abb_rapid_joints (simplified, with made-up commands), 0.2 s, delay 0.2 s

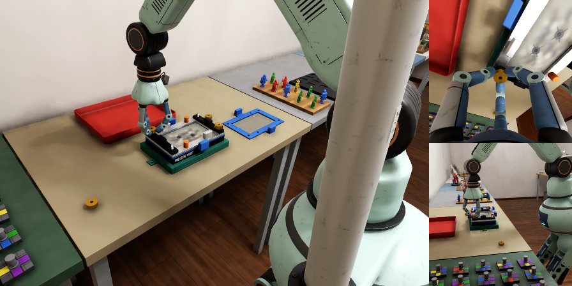R joints -10 31 102 -2 38 -166, 476 91 78, 0 0 -100, -100 3 0, 20, tips 0 -19 146, 16 9 146, -16 9 146. Torso joints 268. Base. Camera -133 478 509, 57 -61 -55, -69 -72 8
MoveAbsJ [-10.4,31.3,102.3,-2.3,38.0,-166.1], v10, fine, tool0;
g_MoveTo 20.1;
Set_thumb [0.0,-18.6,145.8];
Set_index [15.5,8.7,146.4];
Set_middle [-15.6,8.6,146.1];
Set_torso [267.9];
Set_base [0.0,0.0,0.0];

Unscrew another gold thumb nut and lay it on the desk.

MoveAbsJ [-10.4,31.4,101.9,-2.2,38.7,-122.3], v10, fine, tool0;
g_MoveTo 27.3;
Set_thumb [0.0,-22.0,145.9];
Set_index [18.4,10.7,146.7];
Set_middle [-18.6,9.9,146.3];
